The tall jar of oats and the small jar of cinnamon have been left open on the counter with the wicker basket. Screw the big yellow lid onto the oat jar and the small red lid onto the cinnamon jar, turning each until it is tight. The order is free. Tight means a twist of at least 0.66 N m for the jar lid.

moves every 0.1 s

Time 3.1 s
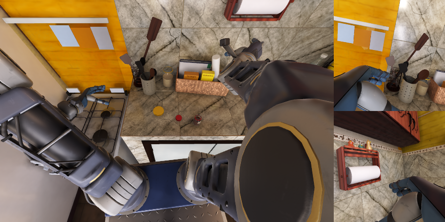C554 R572566368498541591591463519081t513490603i518589604m503590605r489590602e529523250 L430616357580546539539512409081t513510603i518411604m503411605r489410602e433531288

R500499499 L500499499
hold
Li501500500r500509501
Lm501500500r500536496
Li502500500m502500500r502554473
Lr502545457
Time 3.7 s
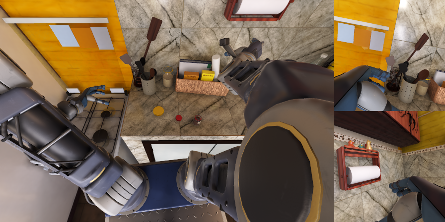C554 R572566368498541591591463519081t513490603i518589604m503590605r489590602e529523250 L430616357580546539539511408081t513510603i519411604m504411605r489445598e433531288

Lr502523461
hold
Lr500501493
Lr500499496
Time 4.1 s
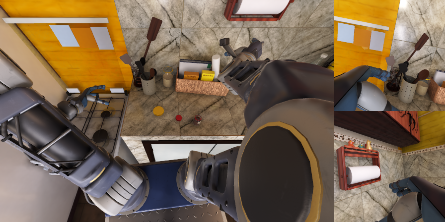C554 R572566368498541591591463519081t513490603i518589604m503590605r489590602e529523250 L430616357580546539539511408081t513511603i520411604m505411605r491467559e433531288

Rt500499500i500502500 Lr500499497
Rt500493497i500508496m500505498r500502499
Rt499486492i500515491m500512493r500508496
Rt500483489i500518488m500514491r500515490
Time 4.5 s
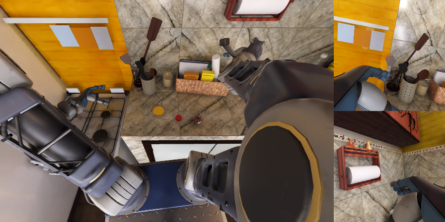C554 R572566368498541591591463519081t512481599i518597601m503597602r489594600e529523250 L430616357580546539539511408081t513511603i520411604m505411605r491466556e433531288

Rt498485489i500516488m500514490r500516489
Rt501491492i500508493m500511491
Rt501496495i500505494r500508493
hold
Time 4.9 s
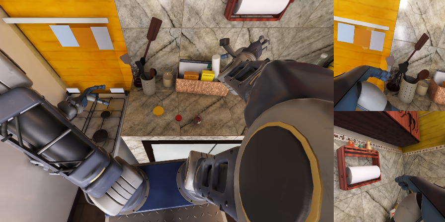C554 R572566368498541591591463519081t512469590i518608592m503609592r489608590e529523250 L430616357580546539539511408081t513511603i520411604m505411605r491466556e433531288

Rt500500499i500500499m500500501r500501500 Lt500499500i500501500m500501500
R501504498500498501500t500507507i500487510m500488509r500489509 L505501499500501501500t500488501i500515501m500512500
R502510499500495502500t500512509i500487509 L511505500500503504500
R504518502499491503500t500511509i500487509m500487509r500487509 L520510502500505507500t500487501m500512500
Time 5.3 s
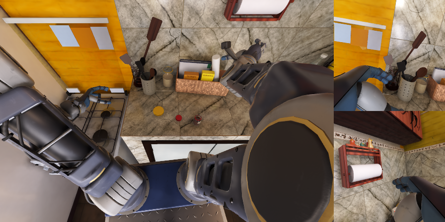C554 R572569369493541591591465523081t513477596i518599599m503600599r489601596e531523251 L433618357579549537535513407065t513500604i520424605m505421605r491466556e434531289

R506525504499488504500t500508505i500485507m500488507r500487507 L528515503500506510500t500495500m500505500
R508531505499486505500m500488505r500487505 L533517504500507511500m500501500
R509533505499485505500t500504502i500488504m500488503r500488503 L536518504500508512500t500491500i500505500m500504500r500500499
R509537504499484505500t500505503i500492502m500489501r500490501 L538519504500509513500t500497500i500501500m500501500
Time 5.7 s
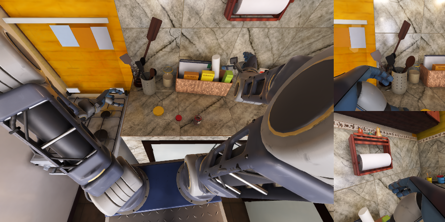C554 R575583371471541586586471542081t513484600i518584605m503586605r489586602e539521261 L448627359573562528522518404054t513493605i520428605m505425605r491466556e437531293

R509544501498483505500t500508504i500494501m500494501 L540521504499510514500t500499500m500502500
R507550498498482506500t500508503m500495500r500496500e501508587 L542522505499510514500t500503500i500498500
R504554496498482507500t500508502i500499500m500499500e512519593 L543522505500510514500
R504555494498482507500t500513503i500493501m500496500 L544523505500510514500
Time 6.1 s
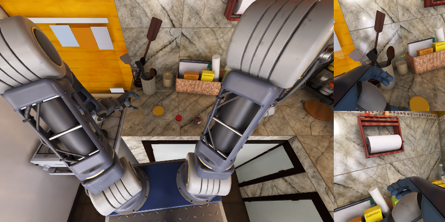C554 R577602371449541576576479562076t513492604i518580606m503580605r489581602e542525296 L463636361563575519506520402055t513494605i520427605m505426605r491466555e442532299

R503554495498481507500t500507501i500499500m500499500 L544523505500510515500
R502554495498481507500t500516502i500493501m500495500 L545523504500510515500
R501554494499482506500t500498499i500503499m500501500 L545523504500510515500
R500553494499482506500t500504500i500498500m500499500e540555547 L545523504500510515500
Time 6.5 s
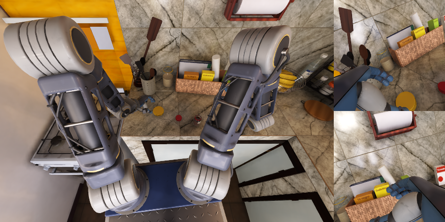C554 R577629368424535555555489583062t513502605i518576606m503578605r489581602e559544325 L485648363545589509484518403056t513495605i520427605m505426605r491466555e452535309

R497553493498482507500t500495499i500504499m500502500e541552532 L544523504499510515500
R495552493498482506500e546546515 L544523504499510514500
R494550492498482506500e544543506 L544523504500510514500e550512517
R493548492498482506500m500501500e538544505 L544523504500510515500e564513511
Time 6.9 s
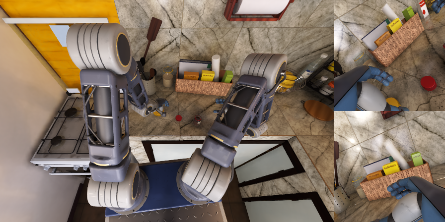C554 R574651364409528531531496595067t513500605i518579605m503579605r489581602e577565334 L503659365525597503466512407056t513495605i520427605m505426605r491466555e469539318

R492547492498482506500e528548508 L545523504500510515500e569515504
R491544492499482506500e524546506 L543522503500510514500e567517498
R491539492499484505500e520541503 L538520502500509512500e560518493
R493532493499487504500e512535504 L531516501500507510500e549516491
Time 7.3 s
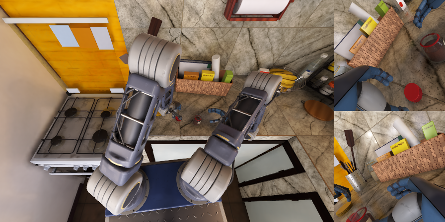C554 R570669360402520506506499600067t513499605i518579605m503579605r489581602e589585336 L520669366506600500452503412056t513495605i520427605m505426605r491466555e497546317

R494523495499490503500 L522511501500505507500e534513492
R496513497499494502500 L514506500501503505500
R498505498 L506502499
L501500499500501500500
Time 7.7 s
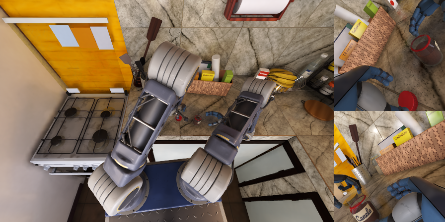C554 R569674359402518499499500600067t513499605i518579605m503579605r489581602e590593338 L525671367500600500449500414056t513495605i520427605m505426605r491466555e508550314

hold
L499499499
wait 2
R499498498 L499498498
hold
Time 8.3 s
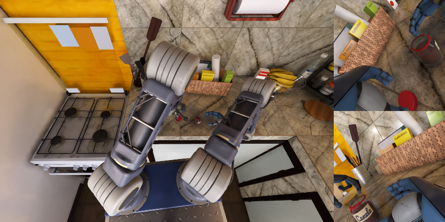C554 R569674359402518499499500600067t513499605i518579605m503579605r489581602e590593338 L525671367500600500448500415056t513495605i520427605m505426605r491466555e507550315

hold
hold
R492499499 L498506499e508507502
R484499499 L496514498e516514503
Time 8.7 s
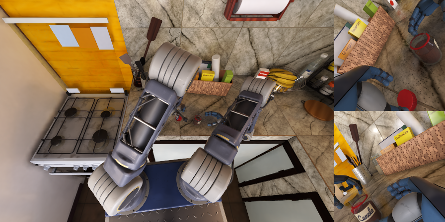C554 R567674359402518499499500600067t513499605i518579605m503579605r489581602e589592338 L524673367500600500448500415056t513495605i520427605m505426605r491466555e508550315

R476500498 L496518498e520518504
R472501498 L498519498t500496500i500505500m500505500e520520504
R470502498 L499517499e517518503
R470503498 L499513499t500495500i500505500m500505500e513515502
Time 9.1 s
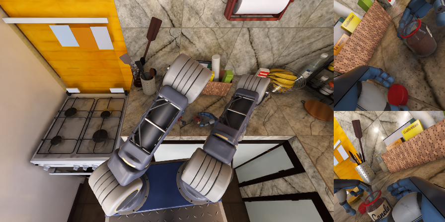C554 R556675358402518499499500600067t513499605i518579605m503579605r489581602e585592341 L523680366500600500448500415050t513492605i520430605m505429605r491466555e516558317

R471503498500499499500 L499507499t500496500i500505500m500505500e508508501
R473503499t500504500i500495500m500495500r500495500 Lt500496500i500505500m500505500e503503501
R478502499 Lt500496500i500505500m500505500
R484501498i500495500m500495500r500495500 Lt500496500i500505500m500505500
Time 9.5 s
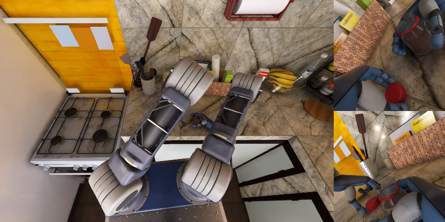C554 R544677358402519498498500600060t513503605i517575605m503575605r490576602e581592344 L523683366500600500448500415039t513487605i520436605m505436605r491466555e518561317

R492500498t500503500i500495500m500495500r500495500 Lt500496500i500505500m500505500
Rt500503500i500495500m500495500r500495500 Lt500496500i500505500m500505500
Rt500503500i500495500m500495500r500495500 Lt500500499i500501500m500501500
Rt500503500i500495500m500495500r500495500 L500499499t500493499i500502499m500503499
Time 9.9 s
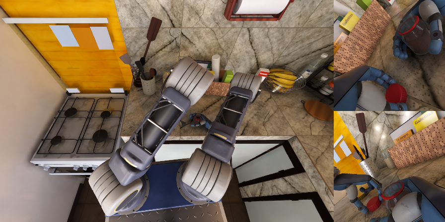C554 R543677358402518498498500600053t513505605i517570605m503571605r490571602e580592345 L523683366500600500448500415036t513487605i520440606m505438606r491466555e518561317

Rt500503500i500495500m500495500r500495500 Lt501486498i499505499m500505498r500500498
Rt500503500i500495500m500495500r500495500 Lt501481496i499508498m500508497
Rt500504500i500495500m500495500r500495500 L500499499r500500497
Ri500495500m500495500r500495500 Lt501482496i499509498m500510497
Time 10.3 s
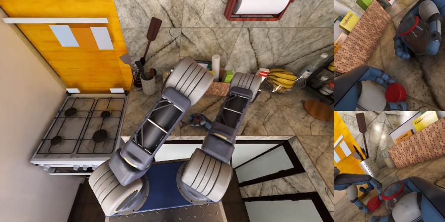C554 R543677358402518498498500600042t513509605i517563605m503564605r490565602e580592345 L523683366500600500448500415033t513485604i520440605m505438605r491466553e518561317

R499499499t500504500i500495500m500495500r500495500 Lr500500498
Rt500505500i500495500m500495500r500495500 L500499499r500500498
Ri500495500m500495500r500495500 Lr500500498
Rt500505500i500495500m500495500r500495500
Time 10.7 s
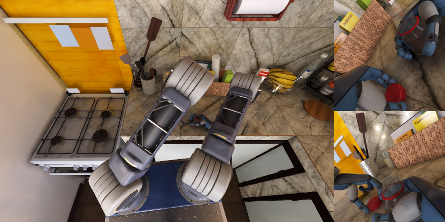C554 R543677358402518498498500600031t513514605i517557605m503558605r490559602e580592345 L524683366500600500448500415033t513485604i520440605m505439605r491466550e518561317

Rt500505500i500495500m500495500r500495500 Lr500499498
Rt500506500i500495500m500495500r500495500
Rt500501500i500501500m500495500r500495500
Ri500501500m500495500r500495500 Lr500499498
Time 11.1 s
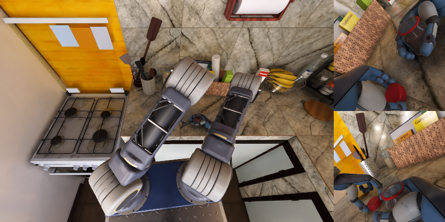C554 R543677358402518498498500600024t513517605i517554606m504553605r490553602e580592345 L524683366500600500448500415033t513485604i520440605m505439605r491465549e518561317

Rm500495500r500495500
Rm500494500r500495500 L500498499
Rm500494500r500495500 L501492499501500500500
Rm500494500r500501500 L502483498502500500500e504490486
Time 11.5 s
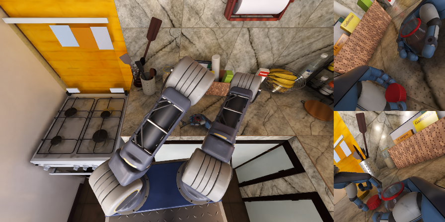C554 R543677358402519498498500600022t513516605i517556606m504545606r489548603e580592345 L524680366500600501448501414033t513485604i520440605m505439605r491465547e518560316

Rt500507499i500497499m500499499r500499500 L503471497503500499500e506484477
Rt500514497i500494498m500499498r500498499 L505462496503500498500e504478470
Rt501519496i500491498m500499498r500496499 L511456495504500497500e500474465
Rt501517496i500492498m500497498r501495498 L518456493505499497500e499474462
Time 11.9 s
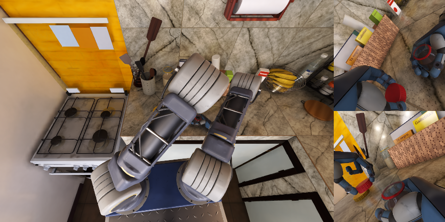C554 R543677358402519498498500600012t513523604i518552604m504544604r489549602e580592345 L527666365503600505448506415033t513485604i520440605m505439605r491465547e520551303

Rt500513497m500497498r501494498 L530467489505500497500e511486459
L540481486504500498500e527503457
Rm500498500 L542494486504500498500e534515460
Rm500499500 L537502488503500498500e533521466
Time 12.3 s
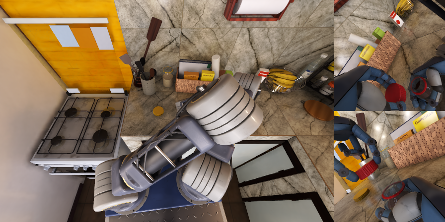C554 R543677358402519498498500600010t514524603i518550604m503542603r490547602e580592345 L542657361507599512449513415033t513485604i520440605m505439605r491465547e528550286

L527505491502500499500e525520474
L518503493e513511486
L509501496501500499500e504503495
Le501500500
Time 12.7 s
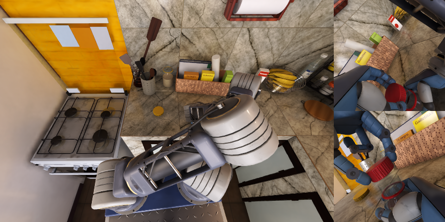C554 R543677358402519498498500600010t514523603i518550604m503542603r490547602e580592345 L551659358508599514449516416033t513485604i520440605m505439605r491465547e535555278

hold
hold
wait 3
Rt499512497m500500501r500495498 L498499499
hold
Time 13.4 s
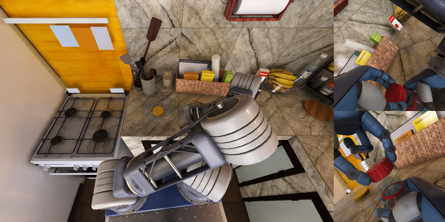C554 R543677358402519498498500600010t514523603i518550604m503542603r490547602e580592345 L551659358508599514449516416033t513485604i520440605m505439605r491465547e535555279

hold
hold
Rm500498499 Le497498502
Le492493508
Le488489513
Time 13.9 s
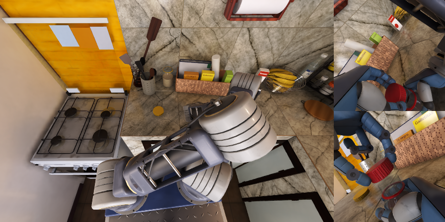C554 R543677358402519498498500600010t513523603i518550604m503542604r489547601e580592345 L551659358508599514449516416033t513485604i520440605m505439605r491465547e534554280

Le486489514
L500500498e490493510
L500502497
L500504496
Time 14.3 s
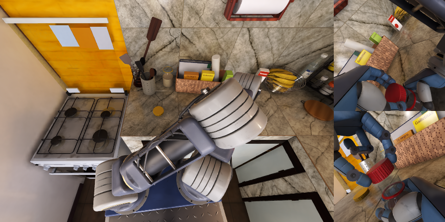C554 R543677358402519498498500600010t513523603i518550604m503542604r489547601e580592345 L551659358508599514449516416033t513485604i520440605m505439605r491465547e530551284

L500504496
L500504498e507506497
L500503499e507507497
L501502501e506506498
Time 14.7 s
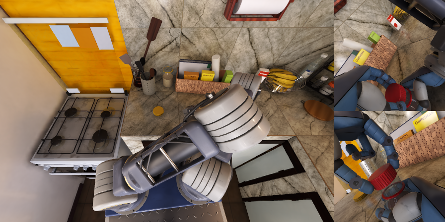C554 R543677358402519498498500600010t513523603i518550604m503542604r489547601e580592345 L551661357508599514449516416033t513485604i520440605m505439605r491465547e533553283

L501502502499500501500e504504500
L501502501495500503500e498500505
L501501501492500505500e492495510
L500501501491500505500
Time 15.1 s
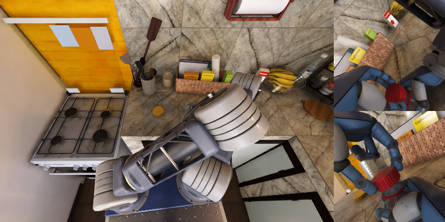C554 R543677358402519498498500600010t513523603i518550604m503542604r489547601e580592345 L552663358504600507448508415033t513485604i520440605m505439605r491465547e532553285

L500502500493500504500e489494515
L500503500496500503500
L500504499
L499502499
